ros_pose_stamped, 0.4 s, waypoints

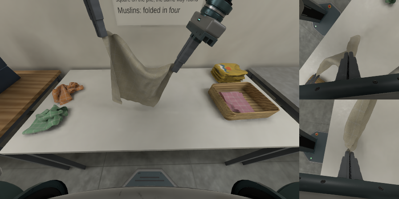R 482 -99 358, -4 40 -91, 100 3 -3, 2. L 509 152 470, -7 -6 -100, 63 77 -9, 2. Base. Head 0 49. Camera 133 -1 575, 66 0 -75, 0 -100 0
right_pose: {position: {x: 0.4820, y: -0.0992, z: 0.3585}, orientation: {x: -0.685, y: -0.699, z: -0.135, w: 0.158}}
right_gripper: {position: 0.0017}
left_pose: {position: {x: 0.5085, y: 0.1521, z: 0.4703}, orientation: {x: -0.333, y: -0.942, z: 0.038, w: 0.023}}
left_gripper: {position: 0.0019}
base: {forward: 0.0000, left: 0.0000, turn_left: 0.000}
head: {pan: -0.001, tilt: 0.850}

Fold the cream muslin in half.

right_pose: {position: {x: 0.4616, y: -0.1388, z: 0.3830}, orientation: {x: -0.706, y: -0.704, z: -0.012, w: 0.077}}
right_gripper: {position: 0.0000}
left_pose: {position: {x: 0.4733, y: 0.1557, z: 0.4248}, orientation: {x: -0.427, y: -0.902, z: 0.057, w: 0.034}}
left_gripper: {position: 0.0000}
base: {forward: 0.0000, left: 0.0002, turn_left: 0.000}
head: {pan: -0.001, tilt: 0.848}
